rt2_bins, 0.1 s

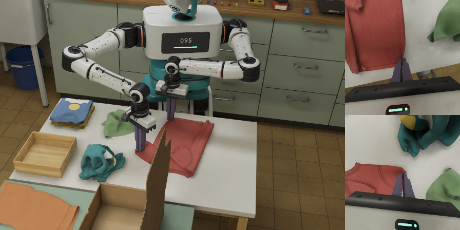R 451 -219 15, 1 0 -100, -80 -60 -1, 5. L 263 -71 14, 0 -1 -100, -39 -92 1, 3. Base. Camera 1820 -330 1184, -79 14 -59, 14 99 3

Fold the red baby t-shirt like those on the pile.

0 129 128 128 128 128 128 243 128 129 128 128 128 128 255 128 128 128
